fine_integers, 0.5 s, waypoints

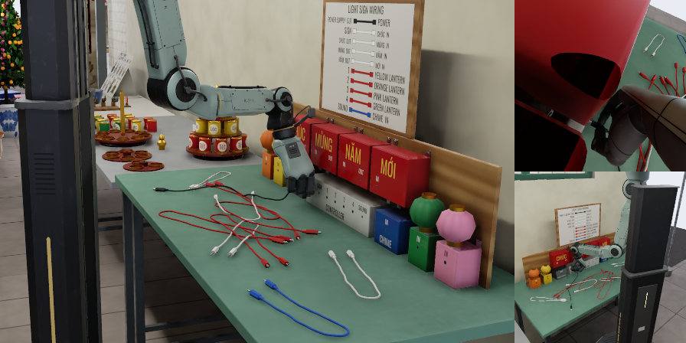R 465 279 39, 7 45 -89, 33 -85 -41, 0, tips 23 44 129, 25 66 132, 9 54 76, -13 52 67. Base. Camera 314 -1598 546, 1 97 -23, 100 -1 2
46489,27929,3889,-26482,-4259,-1980,0,2271,4443,12884,2518,6599,13179,855,5439,7631,-1349,5154,6738,0,0,0

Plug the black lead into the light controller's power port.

46377,27916,4252,-26478,-4282,-1989,46,2562,6513,11685,2919,4396,11478,855,5439,7531,-1352,5158,6730,0,-1,-1
